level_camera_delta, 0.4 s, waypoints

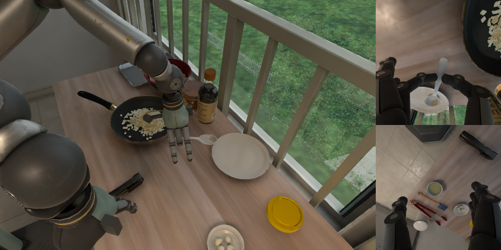R -147 442 134, 0 100 0, 27 0 96, 126, tips 0 -75 145, 23 74 147, 0 74 147, -23 74 147. L -22 592 503, 11 99 -7, -12 8 99, 6, tips 0 15 129, 23 -87 140, 0 -9 131, -23 -88 140. Camera 666, 1 72 69, 100 -1 0

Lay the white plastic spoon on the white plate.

R500500500500500500500 L564523478501497498494t500496498i500500500m500505497r500500500
